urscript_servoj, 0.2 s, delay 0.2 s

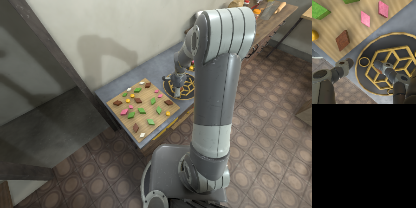R joints -14 28 -8 111 -5 44 -14, 572 61 86, 5 0 -100, 100 8 5, 50, tips 0 -38 176, 30 125 157, 0 35 178, -30 124 158. Torso joints 729. Camera 9 161 784, 53 4 -84, 7 -100 0
servoj([-0.2414, 0.4968, -0.1445, 1.9448, -0.0901, 0.7641, -0.2452])
rq_move(172)
set_thumb([0.000, -0.038, 0.176])
set_index([0.030, 0.125, 0.157])
set_middle([0.000, 0.035, 0.178])
set_ring([-0.030, 0.124, 0.158])
set_torso([0.729])

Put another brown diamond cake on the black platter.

servoj([-0.2774, 0.4140, -0.0818, 2.1096, -0.1044, 0.6558, -0.3149])
rq_move(183)
set_thumb([0.000, -0.034, 0.176])
set_index([0.030, 0.124, 0.158])
set_middle([0.000, 0.031, 0.178])
